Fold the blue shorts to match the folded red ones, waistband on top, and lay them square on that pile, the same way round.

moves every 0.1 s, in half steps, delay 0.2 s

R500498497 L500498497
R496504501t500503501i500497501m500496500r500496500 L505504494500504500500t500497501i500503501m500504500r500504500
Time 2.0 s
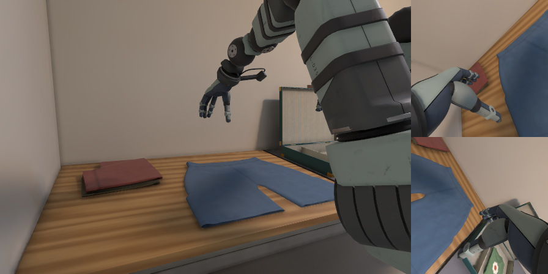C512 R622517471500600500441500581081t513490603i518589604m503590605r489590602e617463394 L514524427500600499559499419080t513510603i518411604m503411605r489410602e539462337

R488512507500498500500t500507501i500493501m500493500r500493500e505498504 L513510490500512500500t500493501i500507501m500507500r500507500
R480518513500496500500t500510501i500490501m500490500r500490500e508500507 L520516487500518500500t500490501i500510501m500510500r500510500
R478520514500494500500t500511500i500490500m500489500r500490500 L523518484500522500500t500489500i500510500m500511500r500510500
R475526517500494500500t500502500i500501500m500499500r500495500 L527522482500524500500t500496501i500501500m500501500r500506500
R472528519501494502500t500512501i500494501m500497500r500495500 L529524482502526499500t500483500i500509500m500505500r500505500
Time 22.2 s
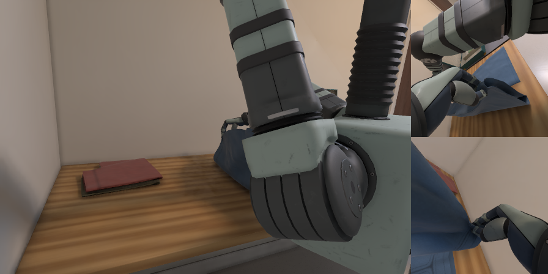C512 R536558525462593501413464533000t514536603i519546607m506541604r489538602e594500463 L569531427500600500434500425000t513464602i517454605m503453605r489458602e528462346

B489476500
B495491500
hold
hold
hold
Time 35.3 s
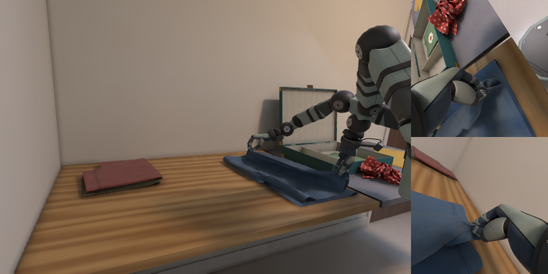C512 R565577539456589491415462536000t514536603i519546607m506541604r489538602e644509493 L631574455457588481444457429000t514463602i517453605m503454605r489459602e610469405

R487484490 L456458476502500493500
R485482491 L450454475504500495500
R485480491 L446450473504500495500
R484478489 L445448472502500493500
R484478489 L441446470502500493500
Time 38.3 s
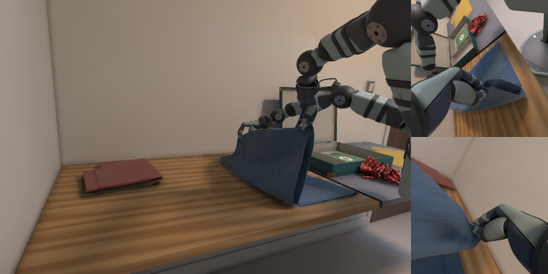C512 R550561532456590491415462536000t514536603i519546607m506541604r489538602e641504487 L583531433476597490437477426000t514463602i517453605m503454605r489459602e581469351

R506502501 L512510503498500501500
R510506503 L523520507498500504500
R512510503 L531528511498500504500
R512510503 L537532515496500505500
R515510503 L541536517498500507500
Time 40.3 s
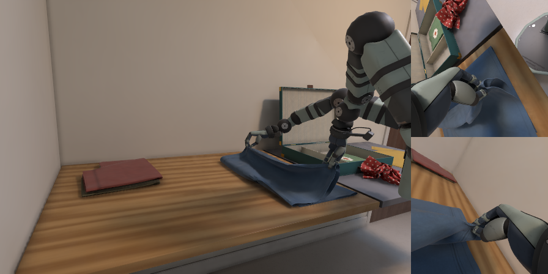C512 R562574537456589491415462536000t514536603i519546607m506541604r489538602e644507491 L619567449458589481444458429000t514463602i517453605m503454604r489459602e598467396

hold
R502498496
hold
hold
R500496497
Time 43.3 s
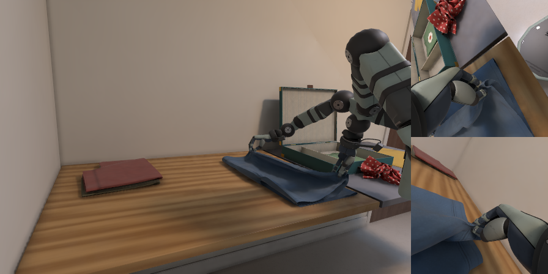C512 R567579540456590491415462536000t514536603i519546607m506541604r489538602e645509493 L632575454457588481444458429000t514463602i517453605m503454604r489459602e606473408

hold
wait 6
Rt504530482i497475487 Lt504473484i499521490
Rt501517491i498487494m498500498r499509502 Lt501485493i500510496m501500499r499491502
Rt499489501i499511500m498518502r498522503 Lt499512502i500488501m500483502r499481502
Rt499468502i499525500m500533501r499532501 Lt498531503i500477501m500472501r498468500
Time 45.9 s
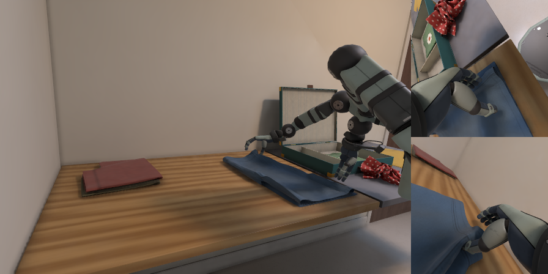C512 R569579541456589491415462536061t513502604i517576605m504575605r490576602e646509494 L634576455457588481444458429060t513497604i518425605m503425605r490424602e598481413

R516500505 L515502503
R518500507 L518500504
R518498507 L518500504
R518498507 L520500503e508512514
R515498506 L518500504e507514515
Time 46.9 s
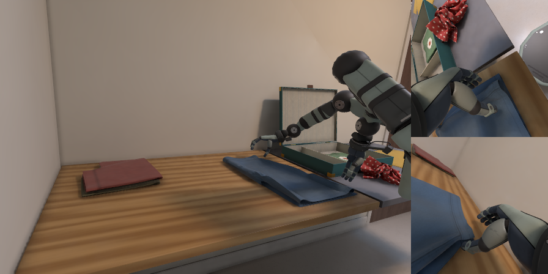C512 R577580545456589491415462536061t513502604i517576605m504575605r490576602e649509497 L643577458457588481444458429060t513497604i518425605m503425605r490424602e604483418

L500500497
hold
hold
R502492496t500497500i500504500m500504500r500504500 L486494501502494499500t500504500i500496500m500496500r500496500
R505486494t500495500i500506500m500506500r500506500 L462488506504486495500t500506500i500494500m500494500r500494500
R506482488500502497500t500495500 L449484509507482492500
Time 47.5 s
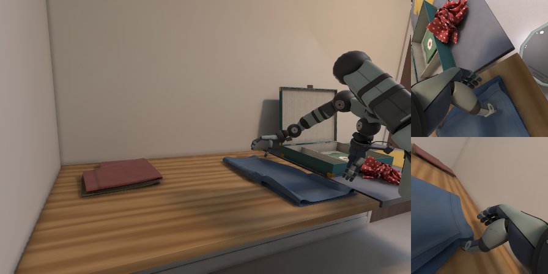C512 R577580545456589491415462536062t513502604i517577605m504576605r490577602e650508497 L642577459458589481445458428061t513498604i518424605m503424605r490423602e604483418

R506480485500504497500 L446482509508482491500
R511480481499506496500 L446482509508482491500
R515480481499508496500 L446482512507480490500
R517480477501508494500 L444482513507480490500
R518480474500510493500 L441482512508480491500e447512467
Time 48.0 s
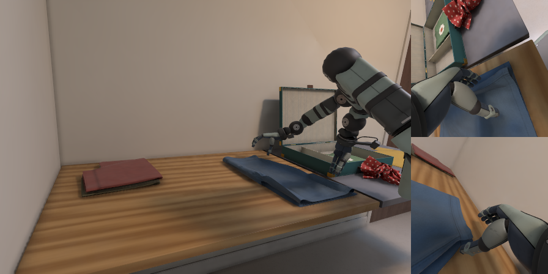C512 R579575542458591492415464539072t513497604i518581605m504581605r490582602e649500493 L629573462468593480454466418072t513503604i518419605m503419605r490418602e590483410

R518482471498510491500e487464460 L437484510510478490500
R520484467498510491500 L437486510509478488500
R523486464500512490500 L439486512509478488500
R526488465500514490500 L439488512508478491500
R529492462499514488500 L439492512508478491500
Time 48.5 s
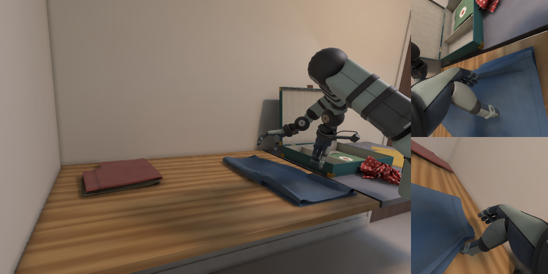C512 R585571534465594496418471549072t513497604i518581605m504581605r490582602e646489481 L611569466483597482471478407072t513503604i518419605m503419605r490418602e577486400

R529494460499514488500 L439494512509478488500
R528498458499516488500e504468456 L439496512509478488500
R528500458497516487500e513466465 L439498512508478491500
R533502457497516487500e513468465 L440502511508478491500
R533504457499518488500e510472464 L443504511508480491500
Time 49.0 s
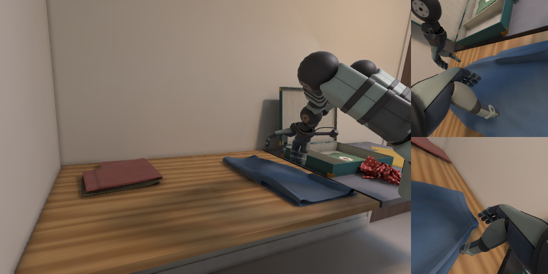C512 R593570525473596499423479560072t513497604i518581605m504581605r490582602e646479468 L596568469495599487488486402072t513503604i518419605m503419605r490418602e569490392

R533508457499518488500e509478465 L445506510507480490500
R533510457497516487500e507482470 L445508510507480490500
R533512457497516487500e506484472 L447510510508482491500
R531514458499516488500e506488475 L453510511507482492500
R531516461499516488500e504492479 L456514509507482492500
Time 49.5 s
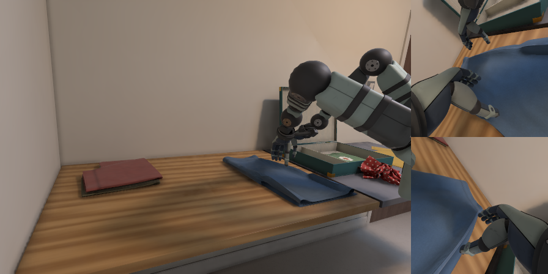C512 R603573512486599500433490573072t513497604i518581605m504581605r490582602e649472459 L579570473507600495508494400072t513503604i518419605m503419605r490418602e563496387

R529516462499514488500e502494483 L459514509507484492500
R529516465499514488500e501496489 L460514508505486494500
R526516468500514490500e501498494 L463512508506488495500
R522516470498512491500e501500502 L469512506506488495500
R520514474500510493500e500502507 L474512505504490495500
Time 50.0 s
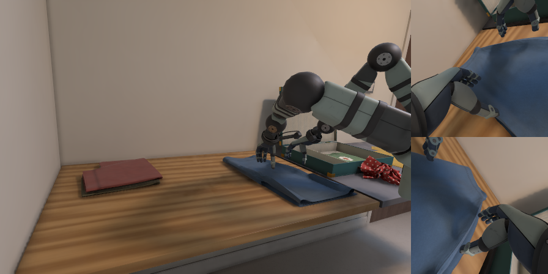C512 R610577504495600500442497581072t513497604i518581605m504581605r490582602e651470454 L568574476514599501521498402072t513503604i518419605m503419605r490418602e560502385

R515510483499506496500e499502506 L482508503502494496500
Re498502504
R503500498
R502498499500500500500
hold
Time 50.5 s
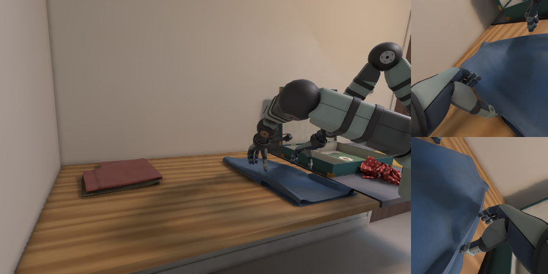C512 R613580499500600500447500585072t513497604i518581605m504581605r490582602e651470455 L563576477517598505527500404072t513503604i518419605m503419605r490418602e559505385

hold
hold
R501500502 L504498502
hold
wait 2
R502504499e498504514 L502504499
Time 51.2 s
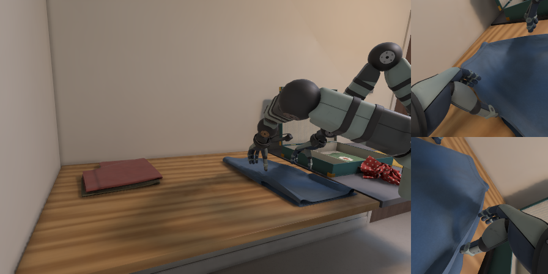C512 R613580499500600500447500585072t513497604i518581605m504581605r490582602e651470455 L563576477517598505527500404072t513503604i518419605m503419605r490418602e559505385

R503508498e499506521 L502512499
R503514500e496508524 L503518500
R503516500e494512525 L503520500
R503516500e494512525 L503520500
R503516498e494514525 L503522498
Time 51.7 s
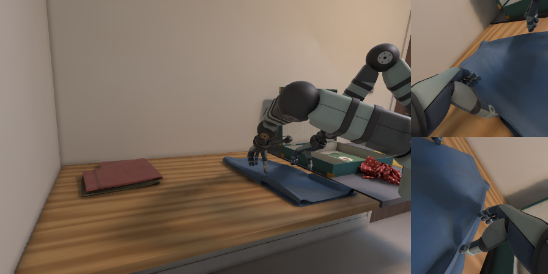C512 R613582499500600500447500585072t513497604i518581605m504581605r490582602e651471459 L564579477517598505527500404072t513503604i518419605m503419605r490418602e558507386

R504518499e494516525 L503524498
R504518499e493516523 L503524500
R503518498e491516517 L503522500
R503516500 L502520499
R503514500 L502516499
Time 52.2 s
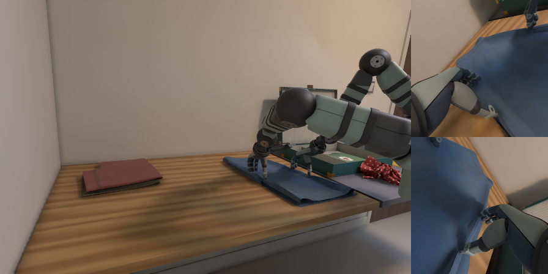C512 R614587499500600500447500585072t513497604i518581605m504581605r490582602e649475465 L564586477517598505527500404072t513503604i518419605m503419605r490418602e558511387

R503510498 L503514500
R503508498
L502502499
hold
Lm500499500
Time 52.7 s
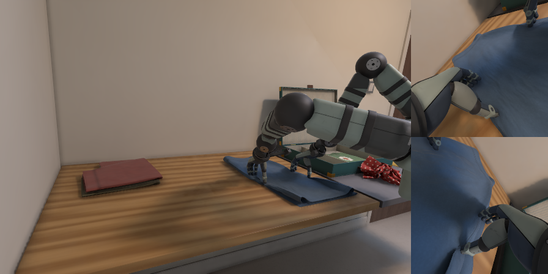C512 R614589499499600501447499585072t513497604i518582605m504581605r490582602e648476465 L564590477517598505527500404072t513503604i518419605m503418605r490418602e557512387

hold
Rm500501501
hold
Rt500500501 L501500502m501500500
Lt499500500
hold
Lt499499500
Rt500499500i500499501m500501500r500499500
R503508498496500498500t500504501i500496501m500499500r500495500 L502502499
R502508499494500495500t500510501i500493501m500497500r500494500 L500506500m500500501
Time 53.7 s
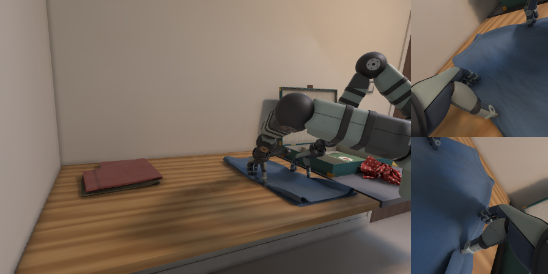C512 R614589499499600500447499585071t513497605i517581605m504581606r490582602e648476466 L564590477517598505527500404072t513503604i518419605m504418605r490418602e558512387

R502510499492500496500t501517501i500489501m500495500 L501506502
R503510498t501520501i500487501m500494500 Lm499499501
Rt501513500i500489501r500499500 Lm499499500
Rt500503499i500493500m500498500r500498500 L502506499
Rt500497499i500496500
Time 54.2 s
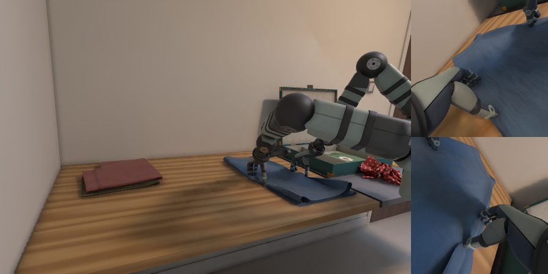C512 R613589500500600498447502585051t513512607i517576606m503576605r490576602e649476467 L564590477517598505527500404071t513503604i518419605m503419606r490418602e557513388

Rt500494499i500498500r500497500 L502506499498498501500
Ri500496500m500499500r500496500 Lt500498501m500500501
Rt501509499i500490500m500496500 Lt500495500i500504500m500504500r500503500
Rt502524496i500482499m500491500 Lt500492500i500507500m500508500r500507500
R506510495496500495500t503534491i500476497m500488499r500498500 Lt500489500i500510500m500511500r500510500
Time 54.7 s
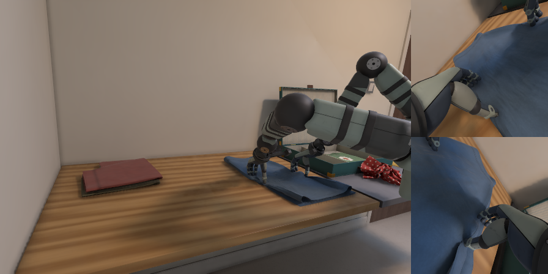C512 R613589500500600498447502585054t513509606i518575606m503575605r490572602e649476467 L564590477516599505528501404070t512502605i518420605m504419605r490419602e558513388

Rt503531488i500473494m500484497r500495500 L502504499t500488500i500511500m500512500r500511500
Rt501517493i499478495m500485498r500492500 Lt500489500i500505500m500503500r500506500
Rt499501500i499489498r500490500 Lt501475497i500512499m500507499r500505500
Rt499494503i500494500m500496501r500489500 Lt503462489i500520496m500512498r500505500
Rt499493503m500498501r500489500 Lt503465488i500521495m500515498r500507500
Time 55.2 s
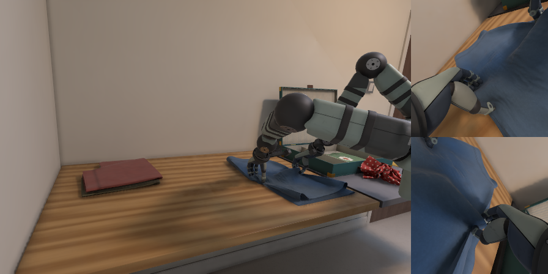C512 R614590500501600497447503585005t515538599i517555603m504556603r490565602e649476467 L564590478516599505528500404048t513490605i517432605m504428605r490430602e558512388

Rt499493503i500497501r500490500 Lt502480492m500514498r500508500
Rt499494502i500499500m500500501 Lt500499501i500506500m499509500r500510500
Rt499495502i500499501r500496500 Lt499505504i499503501m499504501r500510500
Rt500496501m500500501r500497500 Lt499507504r500509500
Rt500496501i500500501 Lt499506503i500501500m500502500r500508499
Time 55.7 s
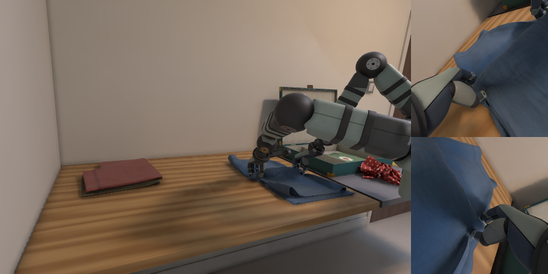C512 R614589500501600497447503585011t513529603i518552604m504553604r490551602e649476467 L564590478516599505528501404004t515462599i518447604m504443604r490440603e558512388

Lt499505502m500502500
Lt499505502i500499501
Lm500501501r500503500
Lt499504501
hold
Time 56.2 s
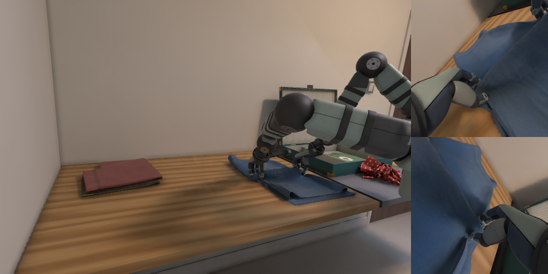C512 R614589500501600497447503585015t513526604i517552605m504553605r490548602e649476467 L564590478516599505528500404012t513471603i517448605m503445605r490449602e558512388

Lm500501500r500502500
hold
Rt499498500 Lt500502501
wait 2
R507510492497500500500 L504506495
R508510491497500502500 L504506492m500501500r500502499
R510508490495500504500t500499501 L504504489
R509508488494500502500 L506504488
R510510487494500502500 L504506489
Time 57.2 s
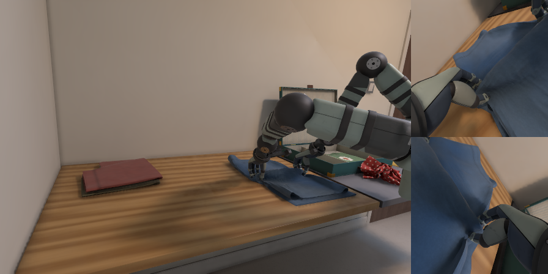C512 R614589499499600496448503585016t513524604i517553605m504553605r490548602e650475468 L564590477516599505528500404013t513472604i517448605m503445605r489451602e557512387

R510508487494500505500 L504506489
R510508487494500505500r500499500 L506506488
R510508490495500504500 L504506489
R509508488495500504500i500499500 L504506489
R509508488 L504506489
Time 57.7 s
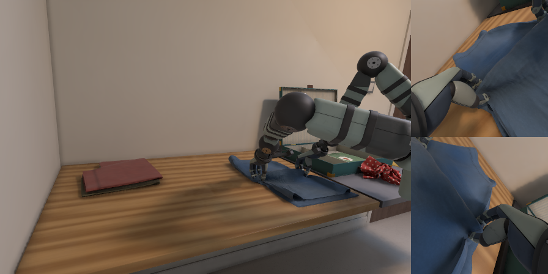C512 R615589497493599492448503585016t513524604i518553605m504553605r490547602e652475470 L565590475516599505528501404013t513472604i517448605m503445605r489451602e557512385

R508508491496500501500 L504504489
R507508492
hold
hold
hold
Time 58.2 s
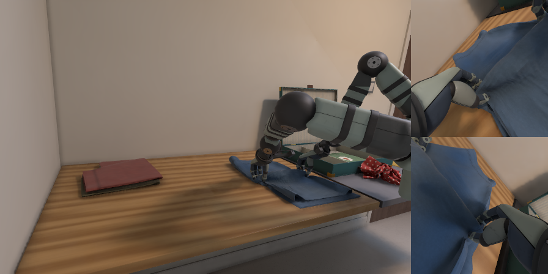C512 R616589496491599491448503585016t513525604i518553605m504553605r490547602e653475471 L566590474516599505528500404013t513472604i517448605m503445605r489451602e557512384

Rt499500500m500499501 Lt499501500m500501500
Rt500510497i500493498m500497499 Lt500492497i500506498m500504499
Rt502522492i499486495m500493498 Lt502479492i500512496m500508498
Rt504532484i499480491m500490496 Lt504470484i500518492m500511496
Rt504528485i499482492m500491497r500499500 L500504497t503472484i499516492r500502500
Lt503473484i498517492m501509496
Rt504527485i497481492m501492497r500498500 Li494515493r500503500
Rm501491497r500497500 Lt503473484i495516492m501510496
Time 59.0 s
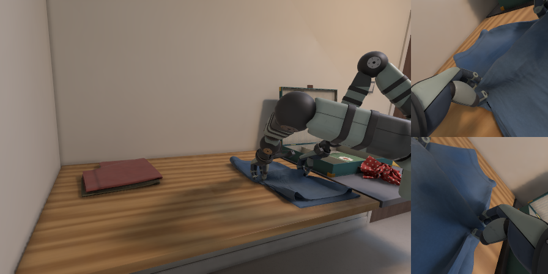C512 R616590496492599491448504585002t514534602i521548604m503548603r490547602e653475471 L566590473516599505528500404001t514465602i522453604m503449604r489451602e557512384

Rt503528484i495481492 Li500518492
Rt503529483i495480491m500490496r500497500 Lr500503500
Li497519492
Ri497479490m500490496 Lt505473484i498519491m500511496
Rt504530483
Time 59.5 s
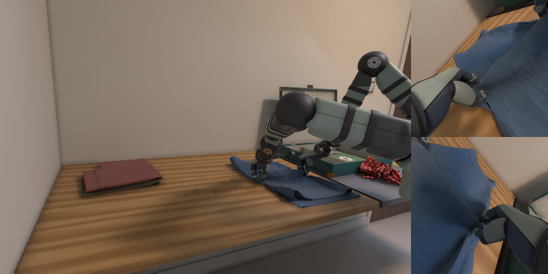C512 R616589496491599490448504585002t514533603i519548605m504547604r490543602e653475471 L565590473516599505528500404000t513464602i519452605m503450604r489453603e557512384

Ri497479490r500499500 Lt505472484i497519491r500503499
Rm501490495r500498500 Lm501511495
Rt504531482i497478489
R504502499m500489495 L500500497t505471483i498520490r500503499
R504496499 L500494497m501512495
R504488499 L502486499
R503478498i498477489 L502478499i499521490
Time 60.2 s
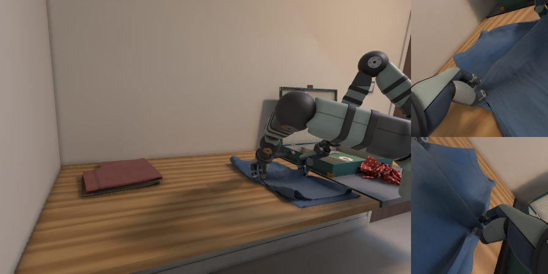C512 R616589496492599490448504585001t514534603i518548606m502546605r490541603e653474471 L565589473516599505528500404000t512464602i517452605m502450605r489455603e557511384

R503472498 L503472500t506471482r501502500
R503472500r500499500 L503470500
R501474502t503530482i498476488 L503472500
R501474502 L501474502i499522489
R502476499 L500476500e500498500
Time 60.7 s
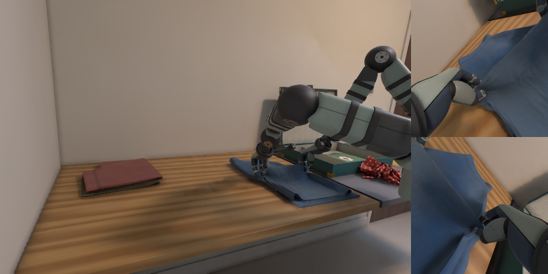C512 R616583496492599490448504585000t514534603i518549606m502546605r490540603e658469468 L566583473516599505528500404000t512464602i518452605m502451605r490457603e557507383

R502480499 L502478499r500501499
R502488499 L502488499m502512495
hold
Lt506470482
L502498499i499522489r500501500
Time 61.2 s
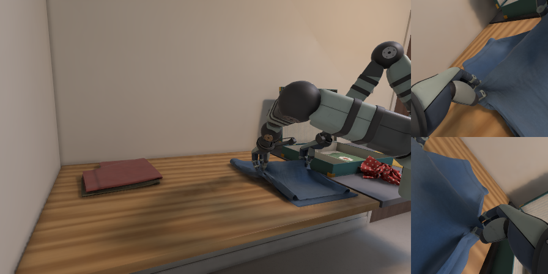C512 R616579496492599490448505585000t515534603i518549606m502546605r490540603e661467467 L565579474516599505528500404000t511464602i517452605m502451606r490458602e558506382

Lm502512494
R502498499
hold
L503498498
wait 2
R503488500 L502488499
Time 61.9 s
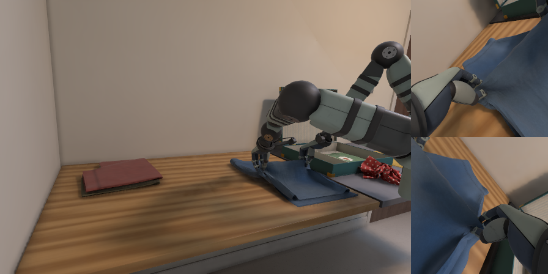C512 R616578496492599490448504585000t515534603i518549606m502545605r490540603e661467467 L566579474516599505528500404000t512463602i519452605m504451606r490458602e558506382

R503478500 L502478499
R503472498502500499500 L504470499
R503466498504502499500 L503464500500498500500
R502462499 L502460499
R502460499503502498500 L502460499500498500500
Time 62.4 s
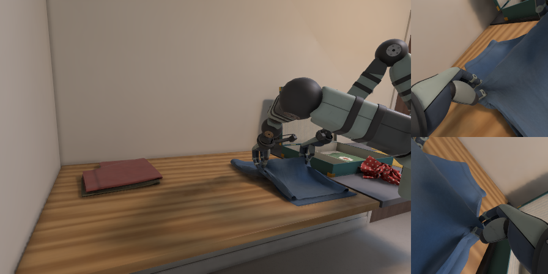C512 R616573496492599491448503585000t515534603i518549606m502545605r490540603e665463463 L566573474516599505528500404000t512463602i519452605m504451606r490458602e559502381

R502460499503502498500 L502458499500498500500
R502458499503502498500 L502456499500498500500
R502458499503502498500 L502456499500496500500
R502460499504502499500 L503458498
R502462499504502499500 L503462498500498500500
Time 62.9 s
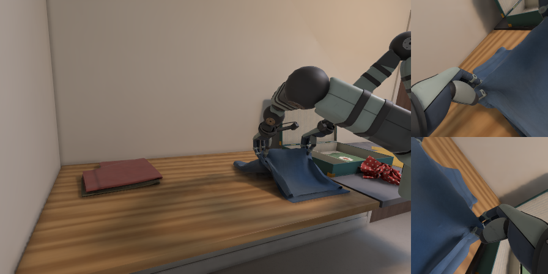C512 R616563496494600494450502586000t515535603i518549606m502546605r490540603e672459456 L565563474517598505530500405000t512463602i519452605m504451606r490458602e561496380

R502464499 L502464499
R502468499502502499500 L502468499500498500500
R502476499502502499500 L503474500
R502486499 L502484499
hold
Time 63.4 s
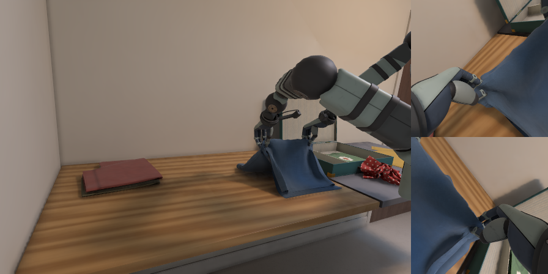C512 R616554496495600497451500587000t515535603i518549606m502546605r490540603e677457451 L566554474517598505532500405000t512463602i519452605m504451606r490458602e563492379

hold
hold
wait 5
R503496500 L502496499
R503486500e499490508 L502486499e497496502
R502472499e498474507 L503472500e497480502
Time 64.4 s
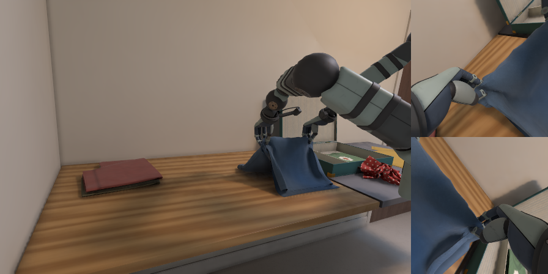C512 R616553496495600497451500587000t515535603i518549606m502546605r490540603e677456451 L566552473517598505532500405000t512463602i519452605m504451606r490458602e563492379

R502460499e496462505 L503460500e500464503
R502450499e500458500 L503450498e501456502
R502446499e504458499 L503446498e503454500
R503452498e501460502 L502452499e501458502
R503460498e495460504 L502458499e500462503
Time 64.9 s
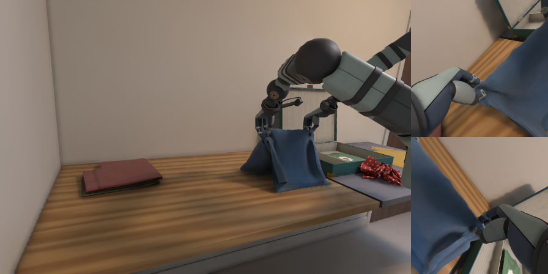C512 R616542496495600497451500587000t515535603i518549606m502546605r490540603e678446451 L566541473517598505532500405000t512463602i519452605m504451606r490458602e563482379

R503458500e495460504 L502458499e500460503
R503458500e495460504 L502458499e500460503
R502456499e497460502 L502456499e500460503
R503458498e494460502 L503458498e500460503
R502456499e495460504 L503456498e500458503
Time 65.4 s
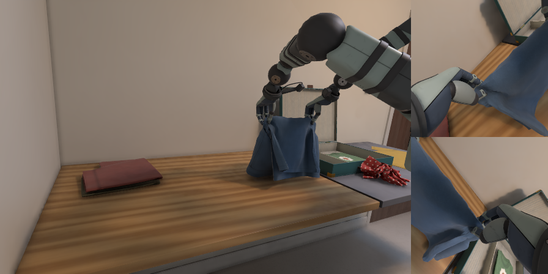C512 R616530496495600497451500587000t515535603i518549606m502546605r490540603e679435451 L565530474517598505532500405000t512463602i519452605m504451606r490458602e563471379

R502458499e495460504 L502458499e500460503
R502466499e489462506 L502464499e498464504
R503480500e488472507 L502478499e498476504
Re492490506
hold
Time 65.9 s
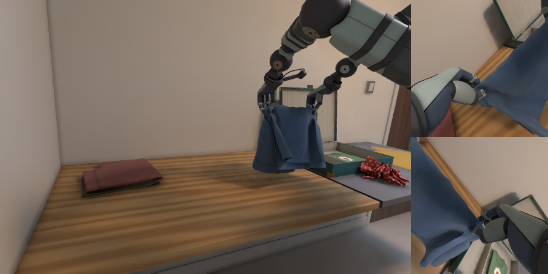C512 R616521496495600497451500587000t515535603i518549606m502545605r490540603e677425451 L566521473517598505532500405000t512463602i519452605m504451606r490459602e563460379

R503496498
hold
hold
hold
R502498499
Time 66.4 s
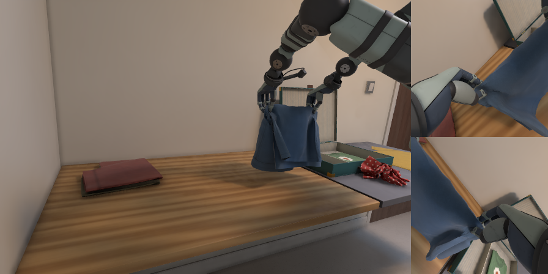C512 R616521496495600497451500587000t515535603i518549606m502545605r490540603e677424451 L566521473517598505532500405000t512463602i519452605m504451606r490459602e563460379

hold
hold
hold
hold
hold
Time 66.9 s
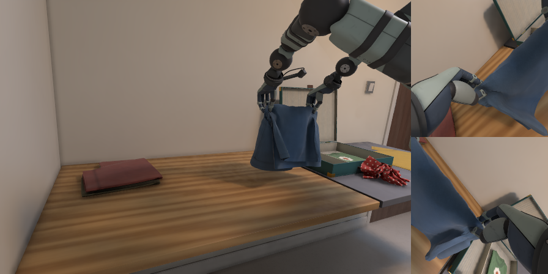C512 R616521496495600497451500587000t515535603i518549606m502545605r490540603e677424451 L565521474517598505532500405000t512463602i519452605m504451606r490459602e563460379

hold
hold
hold
hold
hold
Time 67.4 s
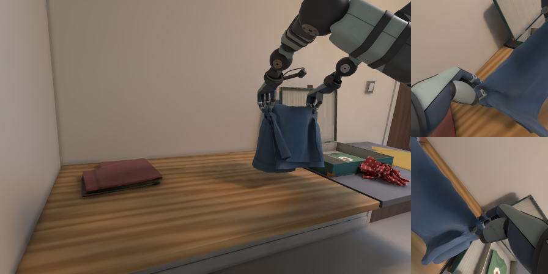C512 R616521496495600497451500587000t515535603i518549606m502545605r490540603e677424451 L565521474517598505532500405000t512463602i519452605m504451606r490459602e563460379

B504503502
B510509506
B517516510
B523521513
B529526516
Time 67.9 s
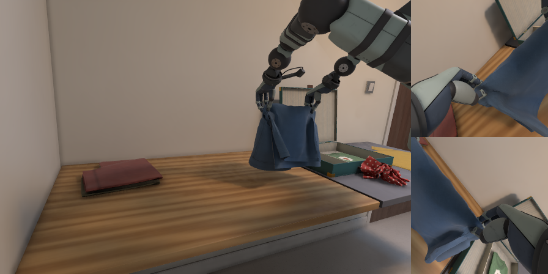C512 R608521495495600497450500586000t515535603i518549606m502545605r490540603e671425451 L558520471516599506534500406000t512463602i519452605m504451606r490459602e558460377

B535531519
B539536522
B543540525
B546543526
B548545528
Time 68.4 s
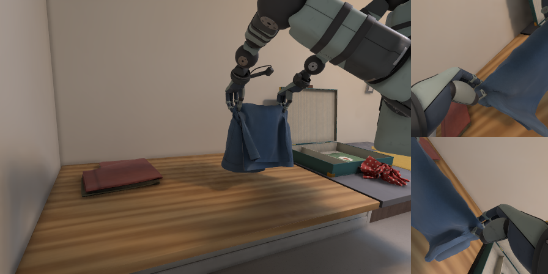C512 R575521489496600496443500582000t515535603i518549606m502545605r490540603e640425450 L527521462516599507541500409000t512463602i519452605m504451606r490459602e532460367

B550546529
B551547529
B550547529
Rm502490495 B549546528
B548544527
